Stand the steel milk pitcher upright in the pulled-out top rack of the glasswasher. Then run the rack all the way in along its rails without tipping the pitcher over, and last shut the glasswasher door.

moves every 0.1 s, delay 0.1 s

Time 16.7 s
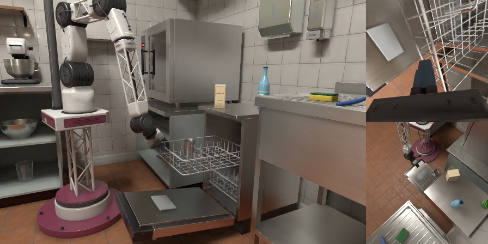C512 R475606568555578530574438526000e405417583

R503521501495497495500e503521500
R502513501497498498500e506511498
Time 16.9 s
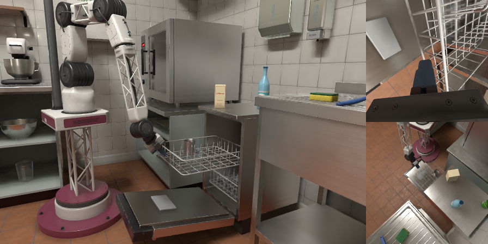C512 R475611568558577528570436531000e405424583

R501506501499499499500e504504498
hold
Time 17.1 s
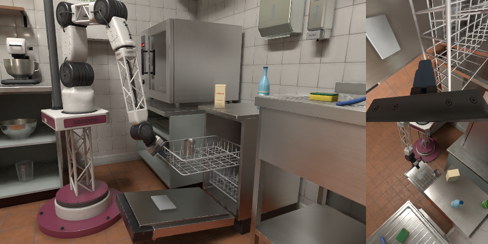C512 R476614568558577528569436533000e406426583

hold
hold
R503500502
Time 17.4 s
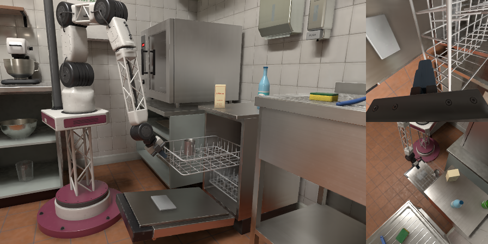C512 R476614568558576528569435533000e407427583

R507500503
R509500504
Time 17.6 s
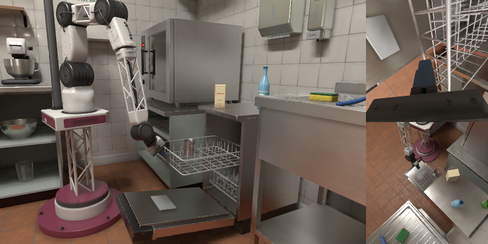C512 R477614569558576528569435533000e407427583

R510500505
R511500505
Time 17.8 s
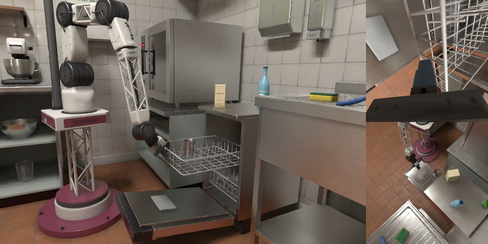C512 R478614569558576528569435533000e408427583

R512500506
R514500507
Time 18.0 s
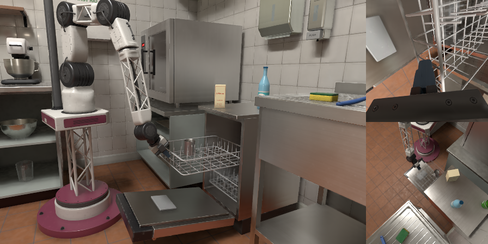C512 R481614571558576528569435533000e409427584

R518500509
R525500511500500499500
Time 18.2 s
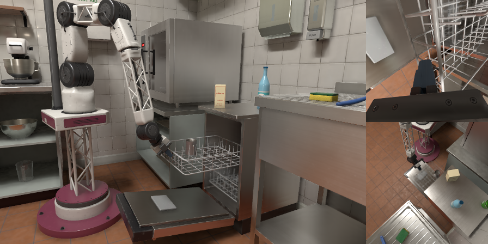C512 R484614572558576528569436533000e411428586

R532499515501500498500
R537499518501500498500
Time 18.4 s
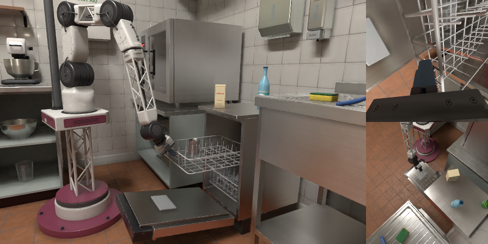C512 R490614575559576528568435533000e413429587

R540500519501500498500
R541500520501500498500
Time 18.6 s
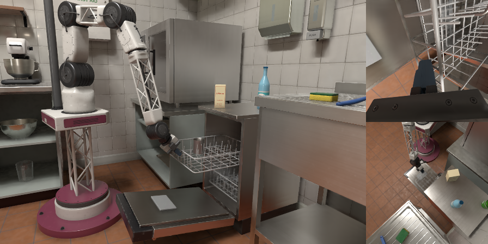C512 R498614579560575528568434532000e416430590

R542500520501500498500
R542500520501500498500
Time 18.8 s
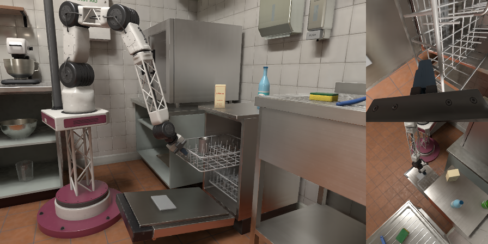C512 R507614583561574529567433532000e420432593

R541500520501500498500
R541500520501500498500e520509512
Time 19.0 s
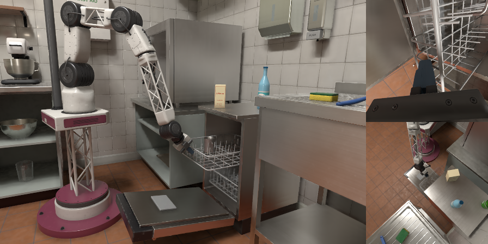C512 R516614587562573530566432531000e424434596

R541500520501500498500e521509512
R542499520501500497500e520510512
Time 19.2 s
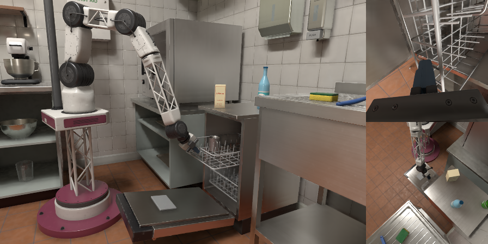C512 R524614591563572530565431531000e428436599

R541500520
R542499520501500498500
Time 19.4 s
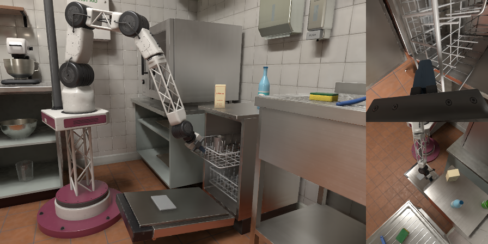C512 R533614596564571531564429530000e433438601

R541499520501500498500
R541500519501500498500
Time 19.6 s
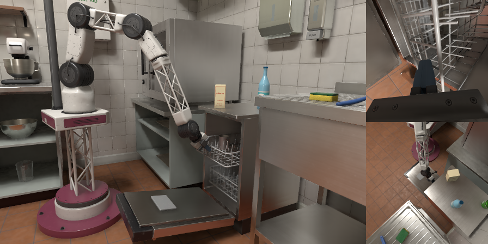C512 R542614600565570531563428530000e437441604

R540500519501500498500
R535500517501500498500
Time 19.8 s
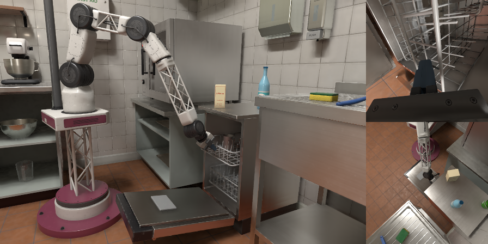C512 R551614604566569531562427530000e441443606

R529500515
R522499510500500499500
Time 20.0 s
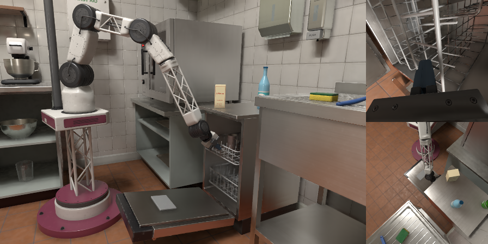C512 R558614607566568532561426529000e444446608

R515500507500500499500
R510500505
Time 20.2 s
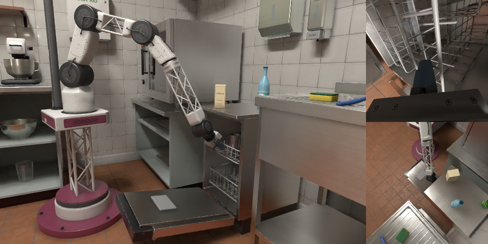C512 R562614609567567532561426529000e447447610

R507500504
R506500502
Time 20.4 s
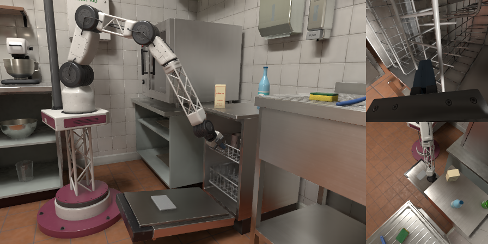C512 R564614610567567532560426529000e447448610

R505500502
R504500502
